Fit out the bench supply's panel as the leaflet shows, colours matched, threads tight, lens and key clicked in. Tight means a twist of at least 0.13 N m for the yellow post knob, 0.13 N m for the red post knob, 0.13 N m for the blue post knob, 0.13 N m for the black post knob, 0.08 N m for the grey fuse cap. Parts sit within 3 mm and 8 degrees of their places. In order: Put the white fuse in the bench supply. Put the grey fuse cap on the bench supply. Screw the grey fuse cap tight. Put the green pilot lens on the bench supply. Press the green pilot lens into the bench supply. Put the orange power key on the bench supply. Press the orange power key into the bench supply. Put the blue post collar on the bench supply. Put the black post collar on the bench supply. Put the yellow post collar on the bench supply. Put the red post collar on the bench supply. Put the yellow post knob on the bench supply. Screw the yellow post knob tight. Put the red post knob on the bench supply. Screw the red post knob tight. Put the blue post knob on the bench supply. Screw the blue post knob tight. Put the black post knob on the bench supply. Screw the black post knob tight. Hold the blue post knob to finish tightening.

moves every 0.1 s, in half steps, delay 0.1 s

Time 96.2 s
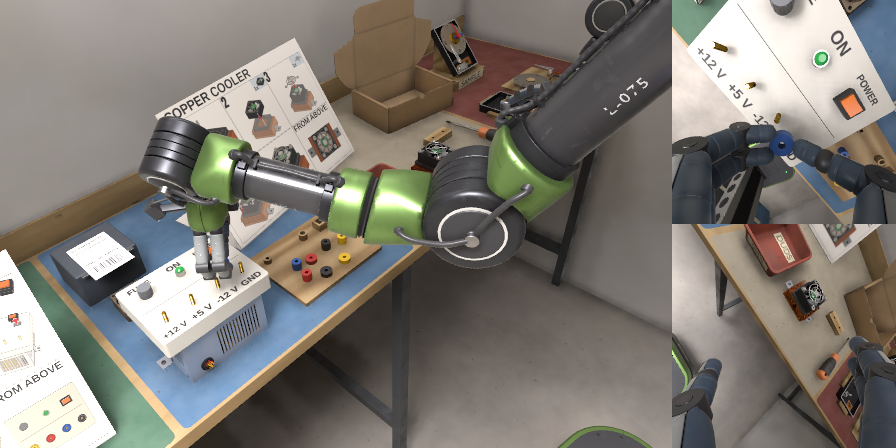C539 R587633476455581538479449583126t500425646i512574647m488574647e671604416 L448638396500600493496507600015t500516629i512485630m488484630e532588362

hold
hold
hold
hold
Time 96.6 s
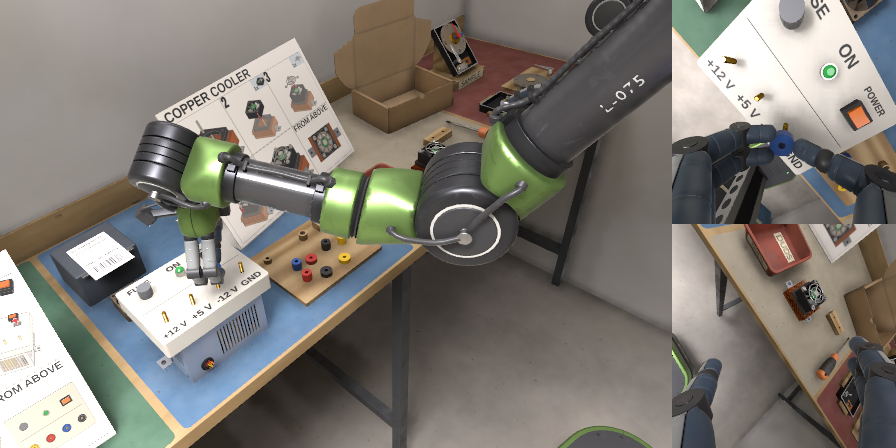C539 R587633476455581538479449583126t500425646i512574647m488574647e671604416 L447638394500600492496508600015t500516629i512485630m488484630e532587362

L502500499503500503500
L502502499508500503500
L502506499508500503500
L502508499
L502510499
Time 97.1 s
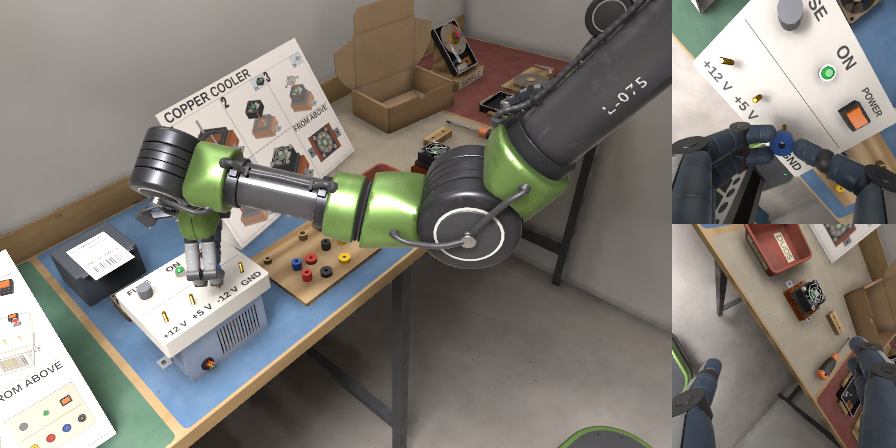C539 R587633476455581538479449583126t500425646i512574647m488574647e671604416 L447639395499600495496505600015t500516629i512485630m488484630e532588361

L502510499
L502508499
L504508499
L504508499
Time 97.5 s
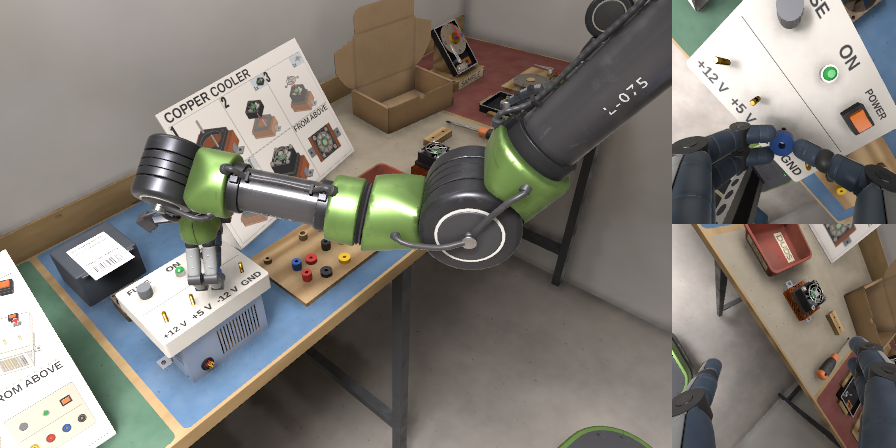C539 R587633476455581538479449583126t500425646i512574647m488574647e671604416 L446641395499600496496504600015t500516629i512485630m488484630e532588361

L504510500
L504510500
L503512501
L502512499
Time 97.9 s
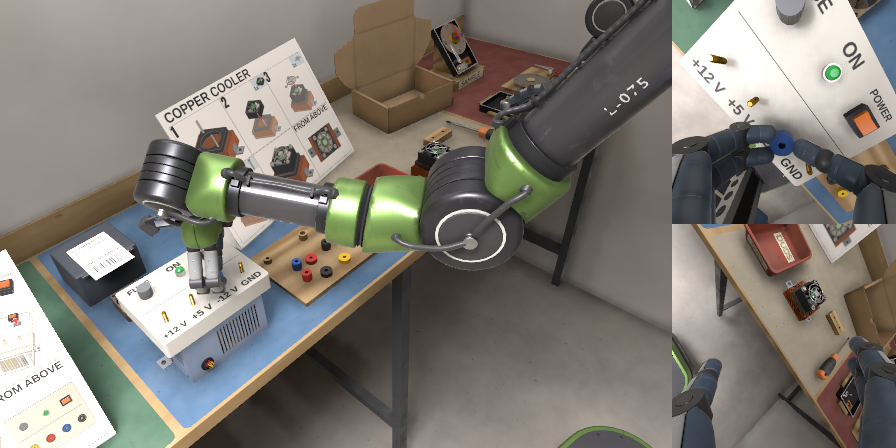C539 R587633476455581538479449583126t500425646i512574647m488574647e671604416 L447643395499600496496504600015t500516629i512485630m488484630e533588361

L502512499
L502512499
L504512499
L504510499
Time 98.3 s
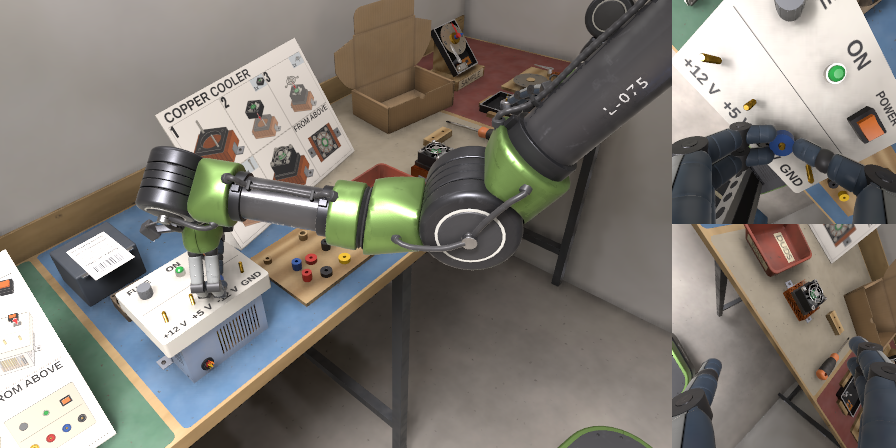C539 R587633476455581538479449583126t500425646i512574647m488574647e671604416 L446645395499600496496504600015t500516629i512485630m488484630e532588361

hold
hold
hold
Lt500498499i500503498
Lt500499500i500502499m500502499
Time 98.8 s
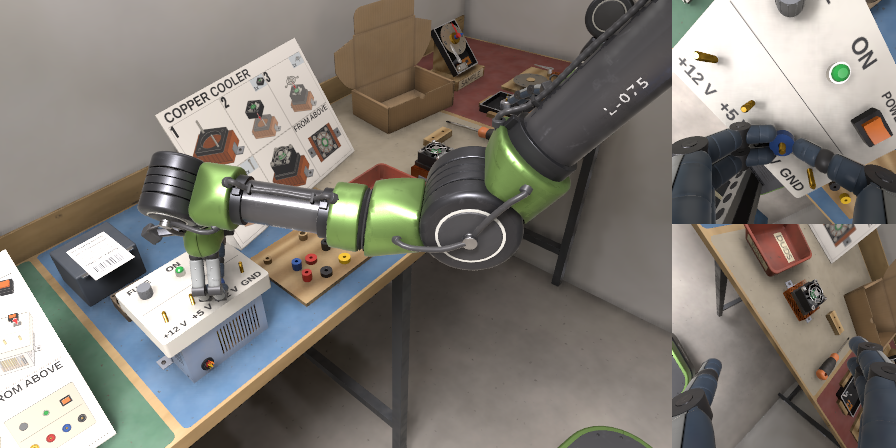C539 R587633476455581538479449583126t500425646i512574647m488574647e671604416 L446647395499600496496504600015t500516629i512485630m488484630e533588361

L503496501t500501500i500499500m500499500
Lt500502500i500498500m500498500
Lt500503500i500496500m500496500
L504496499t500503500i500496500m500496500
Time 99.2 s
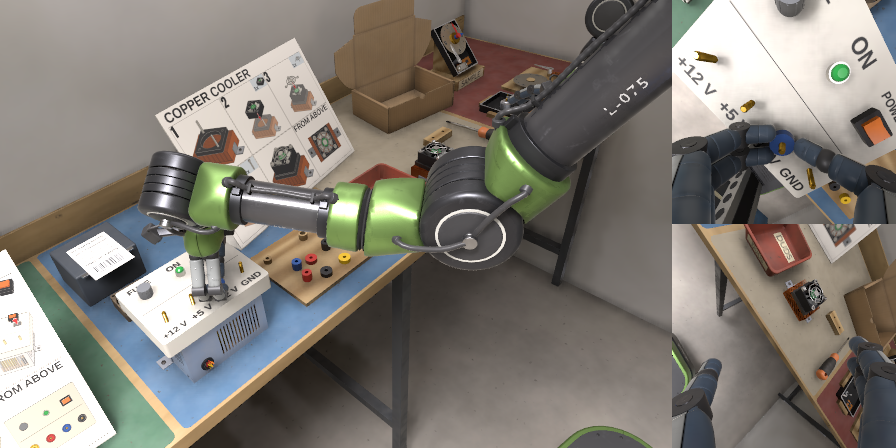C539 R587633476455581538479449583126t500425646i512574647m488574647e671604416 L446646395499600496496504600018t500518629i512483630m488483630e532588361

Li500496500
Lt500502500m500498500
hold
L502494499
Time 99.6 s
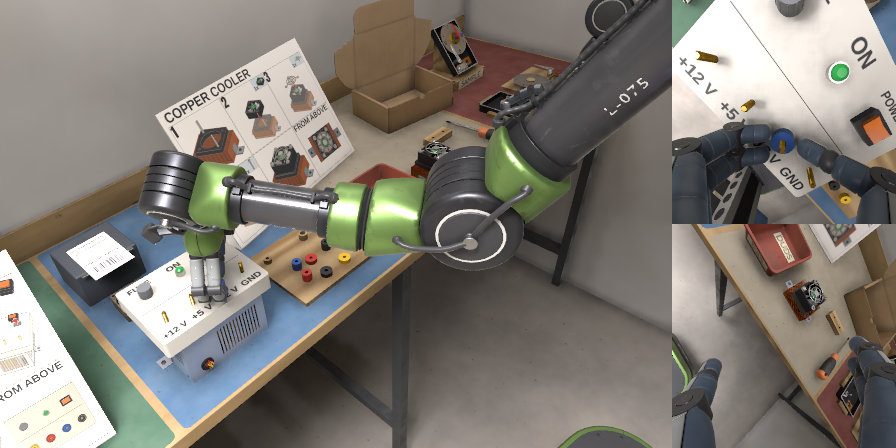C539 R587633476455581538479449583126t500425646i512574647m488574647e671604416 L447646395499600496496504600025t500521629i512479630m488480631e533588361

L502488499
L502474499
L504458500
L518458512
L541470531
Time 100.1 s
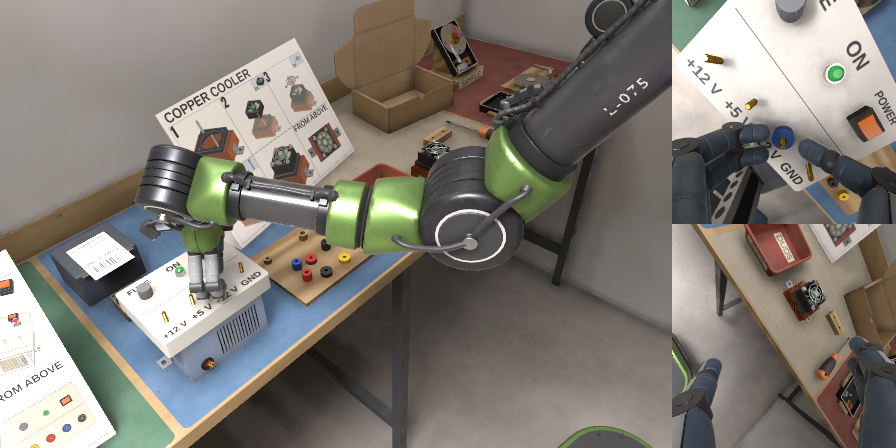C539 R587633476455581538479449583126t500425646i512574647m488574647e671604416 L446644395499600496496504600025t500522629i512479630m488479631e533588361

L567488553502498499500
L589500570
L602510582
L609518588502498499500
